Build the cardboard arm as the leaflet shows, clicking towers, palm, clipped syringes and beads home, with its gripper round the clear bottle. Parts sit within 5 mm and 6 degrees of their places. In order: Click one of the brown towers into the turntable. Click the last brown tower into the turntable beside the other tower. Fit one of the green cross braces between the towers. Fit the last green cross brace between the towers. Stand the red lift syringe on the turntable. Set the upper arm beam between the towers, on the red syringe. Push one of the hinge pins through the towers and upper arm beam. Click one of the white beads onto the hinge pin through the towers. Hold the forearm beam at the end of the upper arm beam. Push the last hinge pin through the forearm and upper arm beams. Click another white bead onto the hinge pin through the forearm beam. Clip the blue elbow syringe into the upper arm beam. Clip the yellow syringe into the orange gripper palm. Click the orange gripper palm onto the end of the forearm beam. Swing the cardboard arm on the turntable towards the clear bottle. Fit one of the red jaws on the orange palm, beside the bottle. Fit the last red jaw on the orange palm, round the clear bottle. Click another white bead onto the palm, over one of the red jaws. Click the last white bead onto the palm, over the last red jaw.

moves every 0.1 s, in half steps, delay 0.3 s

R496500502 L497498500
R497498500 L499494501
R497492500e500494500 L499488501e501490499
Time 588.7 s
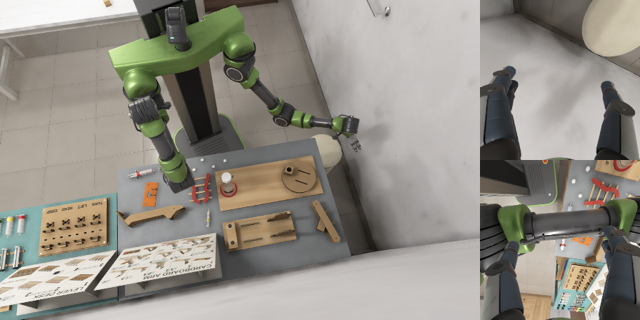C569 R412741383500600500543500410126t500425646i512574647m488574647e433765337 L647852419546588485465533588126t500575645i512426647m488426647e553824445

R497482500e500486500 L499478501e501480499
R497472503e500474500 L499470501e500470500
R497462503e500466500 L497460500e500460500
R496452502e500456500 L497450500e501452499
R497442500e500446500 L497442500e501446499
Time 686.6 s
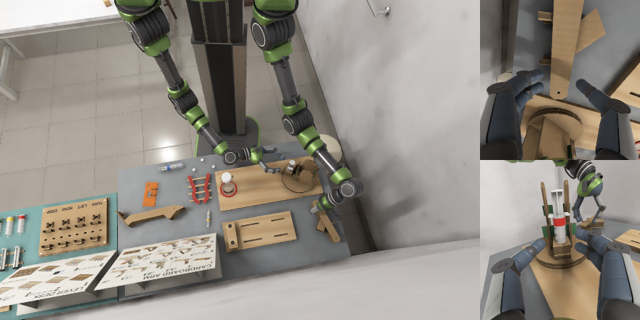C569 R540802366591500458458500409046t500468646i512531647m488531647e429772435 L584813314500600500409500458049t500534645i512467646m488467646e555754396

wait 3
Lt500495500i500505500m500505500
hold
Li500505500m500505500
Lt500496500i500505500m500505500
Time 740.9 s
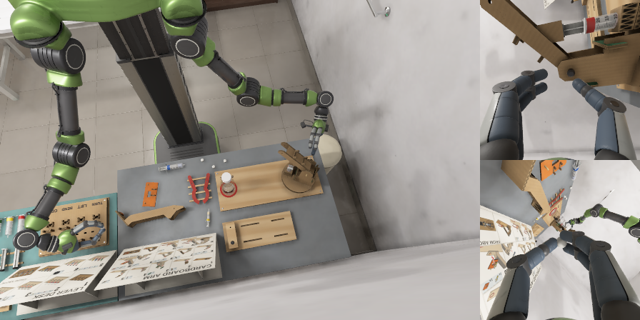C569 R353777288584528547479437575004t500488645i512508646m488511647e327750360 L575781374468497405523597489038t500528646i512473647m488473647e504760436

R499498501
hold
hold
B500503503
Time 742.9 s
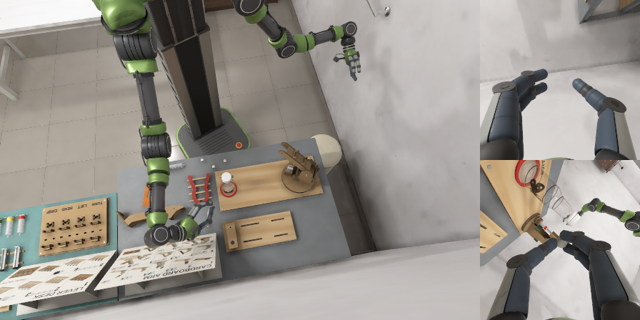C569 R464776309561525575452436560004t500488645i512508646m488511647e412745363 L639781476506496400526597498038t500528646i512473647m488473647e548760506

B529537551
B534544561
B536548565
B536548565
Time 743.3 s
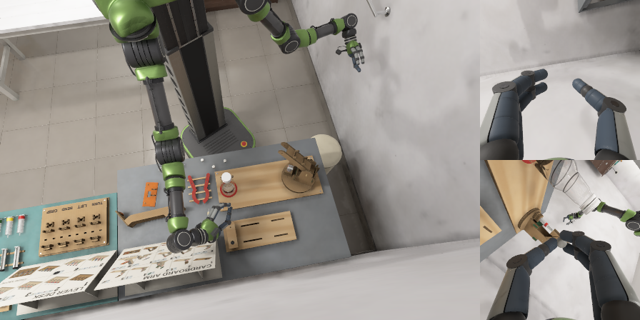C569 R488776309554524580447436555004t500488645i512508646m488511647e429745360 L647779491515497401526596501038t500528646i512473647m488473647e555760511

B533544561
B529538554
R492498500 B523530543
B516520529
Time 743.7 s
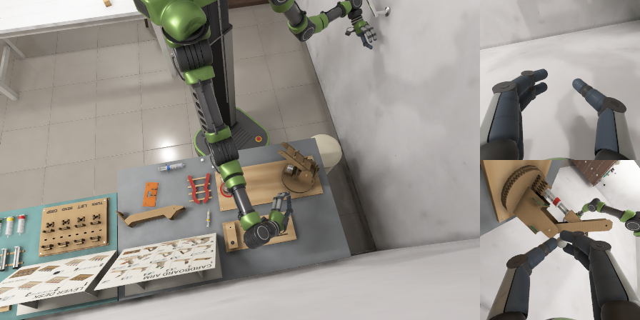C569 R554776323535525590436436542004t500488645i512508646m488511647e488746360 L670781535536497407525597506038t500528646i512473647m488473647e575760537

B508509514
hold
hold
hold
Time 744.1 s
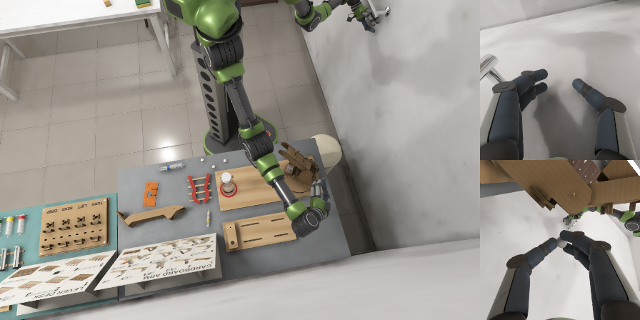C569 R581776334526525593433436536004t500488645i512508646m488511647e511746363 L676782556544497411524597508038t500528646i512473647m488473647e580760547

hold
hold
hold
hold
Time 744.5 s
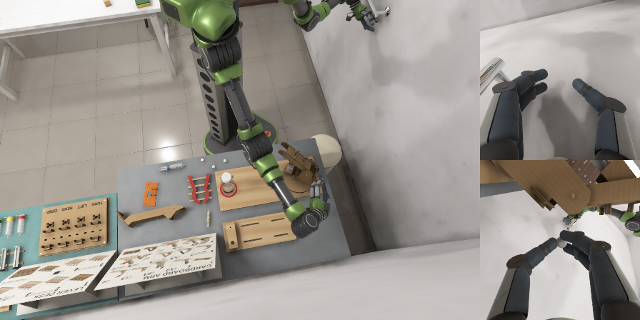C569 R579776333527524593432436536004t500488645i512508646m488511647e511746363 L674780555544497410525597508038t500528646i512473647m488473647e580760547

hold
hold
hold
hold
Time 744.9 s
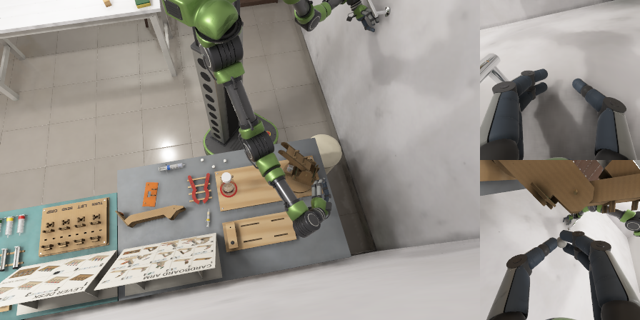C569 R580776333527525593432436536004t500488645i512508646m488511647e511746363 L675781555544497410524597508038t500528646i512473647m488473647e581760547

R463520499514506499500 L485506457498510509500t500497500i500503500m500502500
R429542498527510497500 L470512411492520517500t500494500i500505500m500505500
R399560495539514495500 L459518376490526523500i500505500
R398560494539514495500 L454518366490526526500t500495500i500505500m500505500
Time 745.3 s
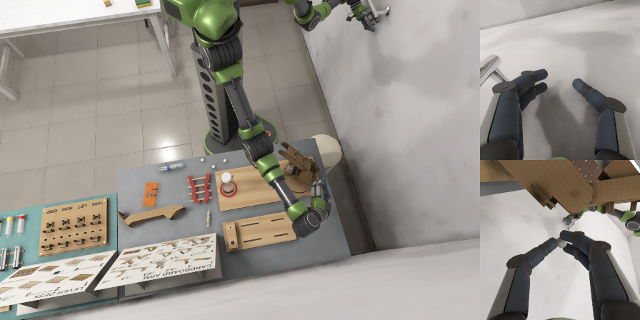C569 R579777333527523593433435536004t500488645i512508646m488511647e510746363 L675781554544497410523597508037t500528646i512473647m488473647e580760547

R425542497530512497500 L452520365490526526500t500497499i500502499m500502499
L453522368489524527500t500494498i500505499m500504499
L454524369489524527500t500499500i500501500m500501500
L454524369489524527500t500501501
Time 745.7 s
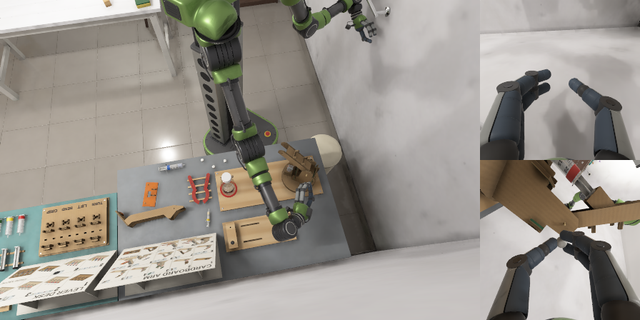C569 R564785332534504594434430527004t500488645i512508646m488511647e503748363 L668784535532497405511599501026t500522646i512479647m488478647e578764540

L451522369490522529500m500500501
L448520369490522529500
L446516370491522527500
L446514370491522527500
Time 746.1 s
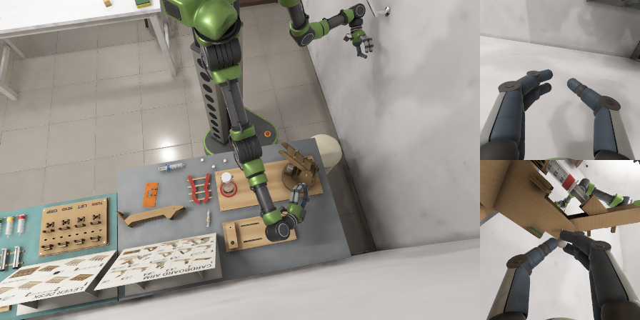C569 R562786332536500593434429526004t500488645i512508646m488511647e501749362 L660789509518495402492599493023t500521646i512480646m488480646e573768528

L443512370494520527500
L441512371494520527500
L440508373497520527500
L437506373497522527500
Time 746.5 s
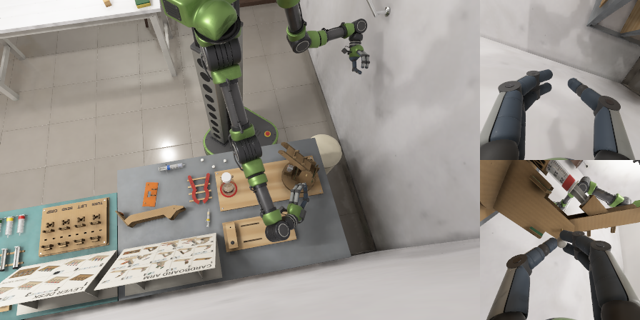C569 R562786332536500593434429526004t500488645i512508646m488511647e501749362 L650791486507492401475596490024t500521646i512480646m488480647e568771521

L433502374498522526500
L432500376498522526500
L430498377500520524500
L429494379503520524500
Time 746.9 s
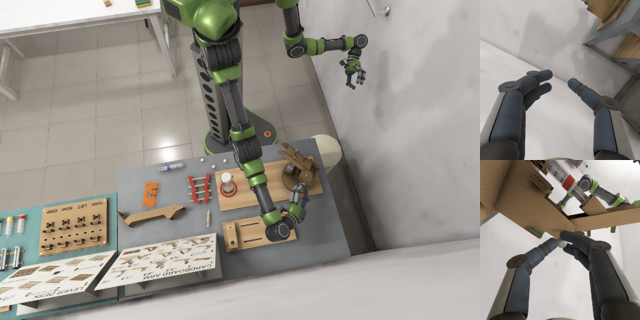C569 R562786332536500593434429526004t500488645i512508646m488511647e501749362 L641793466497490400461592492024t500521646i512480646m488480647e565772516

L426492379504520522500
L425488380504520522500
L424488382504520522500
L424486382505518521500
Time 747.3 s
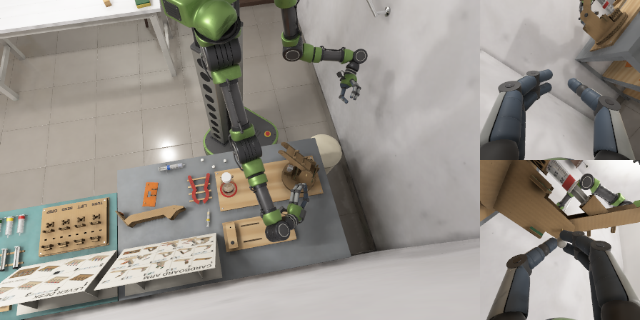C569 R562786332536500593434429526004t500488645i512508646m488511647e501749362 L628792442486490402446584499024t500521646i512480646m488480647e561773511

L422484383507518520500
L422482383508516521500
L421480385508516521500
L419480384509514519500
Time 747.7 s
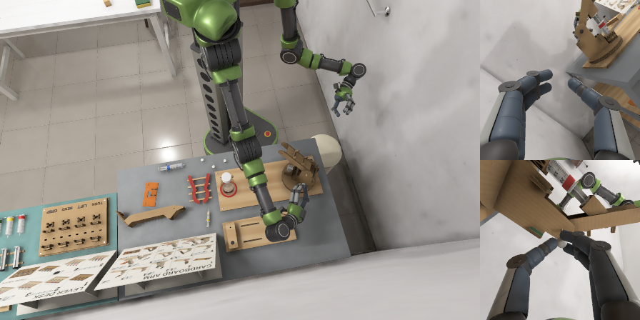C569 R562787332536500593434429526004t500488645i512508646m488511647e501749362 L615790422476491403436576509024t500521646i512480646m488480647e560773506

L418480385511512518500
L418480385512510519500
L420482386514508521500
L419482384515506519500
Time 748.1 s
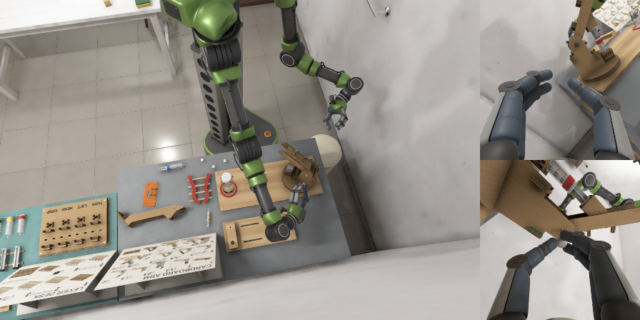C569 R562787332536500593434429526004t500488645i512508646m488511647e501749362 L601787401469493405428567519024t500521646i512480646m488480647e560772501

L419484384517506520500
L424484390516504518500
L445488423512502514500
hold
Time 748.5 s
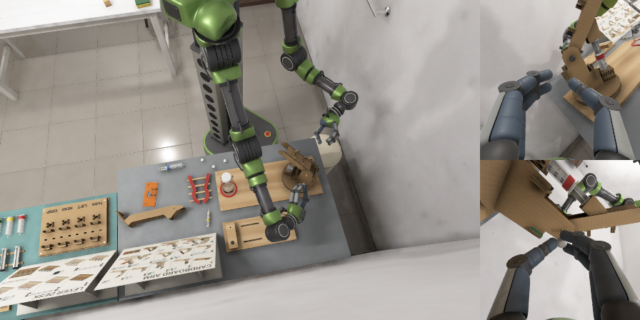C569 R562787332536500593434429526004t500488645i512508646m488511647e501749362 L589785384465496406423558526024t500521646i512480646m488480647e561771495

hold
L500498500
hold
hold
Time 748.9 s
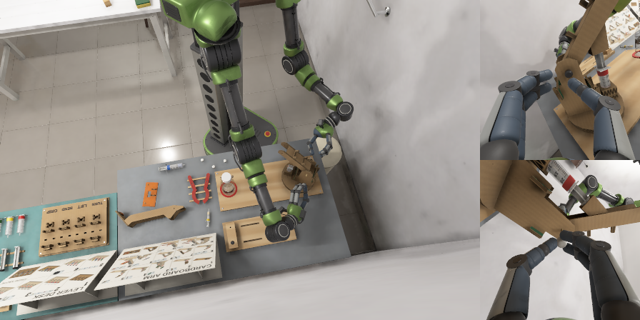C569 R562787332536500593434429526004t500488645i512508646m488511647e501749362 L580784371464500407419550531024t500521646i512480646m488480647e562769487

hold
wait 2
R500498506 L503498506
R502498507
L503498506
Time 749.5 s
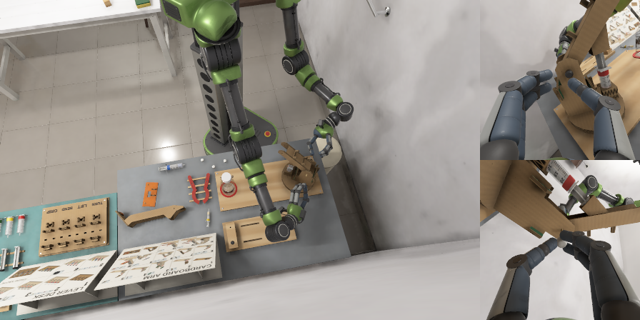C569 R562787332536500593434429526004t500488645i512508646m488511647e501749362 L580784371464500407419550531024t500521646i512480646m488480647e562769487

hold
hold
hold
R505496521 L494498489
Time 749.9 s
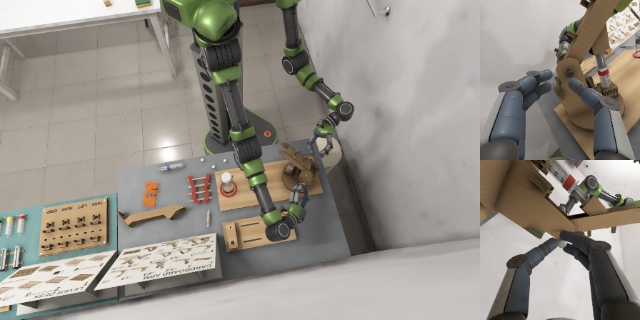C569 R562787332536500593434429526004t500488645i512508646m488511647e501750363 L581784371464500407419550531024t500521646i512480646m488480647e562769487

R510494536 L490496475
R513494545 L489496471
R512496538 L492496476
R507496525
hold
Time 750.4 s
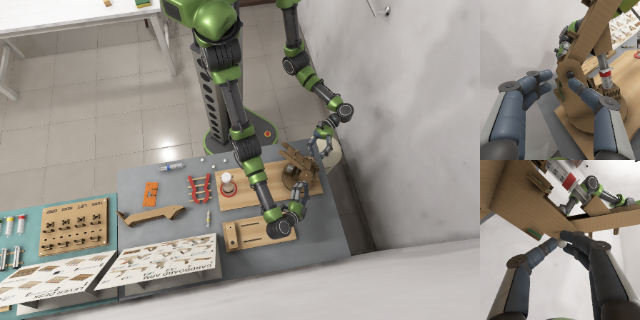C569 R563786336536500593434429526004t500488645i512508646m488511647e500754368 L579783368464500407419550531024t500521646i512480646m488480647e563768485

hold
hold
hold
Rt500508497i500492496m500491496
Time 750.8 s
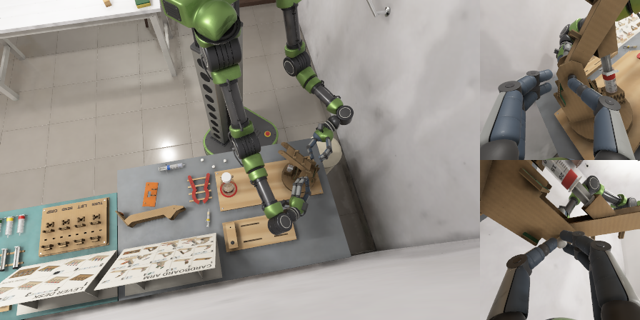C569 R564786339536500593434429526004t500488645i512508646m488511647e500756370 L579783366464500407419550531024t500521646i512480646m488480647e563767483

hold
hold
R502500507
R503500511
R504500514
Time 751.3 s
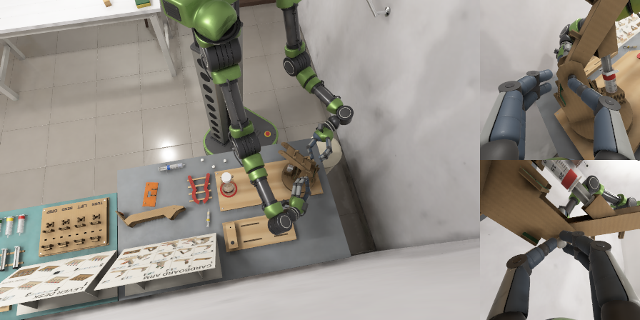C569 R564786339536500593434429526004t500488646i512508646m488511646e500756370 L579783366464500407419550531024t500521646i512480646m488480647e563767483

R504500514
hold
R502498507
L499498501
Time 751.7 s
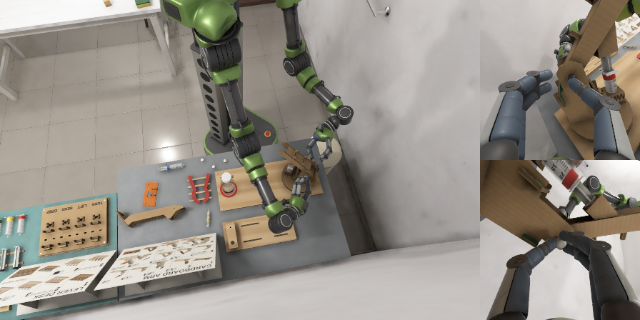C569 R565786341536500593434429526004t500488646i512508646m488510646e500757372 L579783366464500407419550531024t500521646i512480646m488480647e563767483

Ri500494498
hold
hold
hold
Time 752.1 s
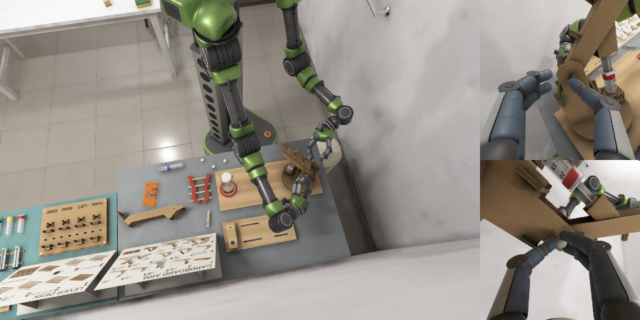C569 R565786341536500593434429526004t500488646i512508646m488510646e500757372 L579783366464500407419550531024t500521646i512480646m488480647e563767483

hold
R497498494 Lt500501499
R492498488
R492498488
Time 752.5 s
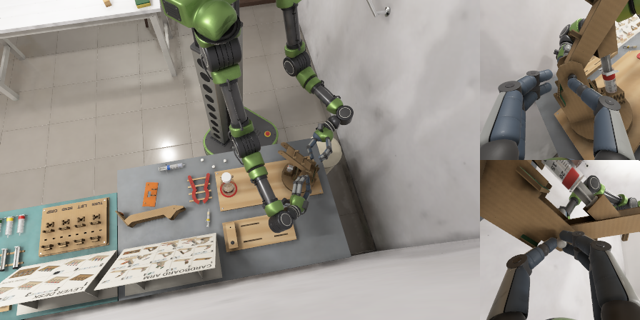C569 R565786341536500593434429526004t500488646i512508646m488510646e500757372 L579783366464500407419550531024t500521646i512480646m488480647e563767483

hold
R500498503 Lt500500501
R502498507
hold
